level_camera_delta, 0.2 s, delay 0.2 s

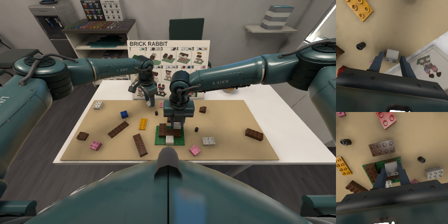R 40 429 305, 1 100 0, 100 -1 -2, 31. L -98 453 468, 0 100 1, -60 -1 80, 46. Base. Head 0 49. Camera 1215, 0 75 66, 100 0 0

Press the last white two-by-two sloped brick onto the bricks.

R503502499500500500469 L500505500500500500456 B500500500 E500500
